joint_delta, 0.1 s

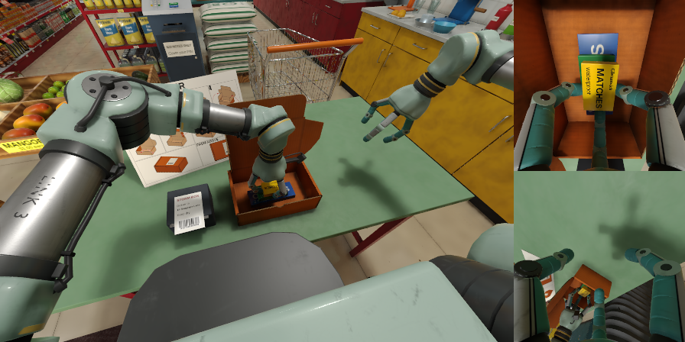R joints 125 77 -124 88 -95 93 -21, 461 -489 172, 18 29 -94, -98 3 -18, 85, tips 0 -50 146, 44 25 147, -44 25 147. L joints 99 -10 -110 86 -104 82 -81, 417 -140 54, 0 0 -100, -87 -49 0, 43, tips 0 31 146, 28 -16 146, -21 -11 145. Torso joints 318. Base. Camera 100 -23 548, 62 -16 -77, -25 -97 0

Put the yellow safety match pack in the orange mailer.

R500500500500500500500479t500512500i490494500m510494500 L501500500500500500500486t500501500i499500500m500501500 B500500500
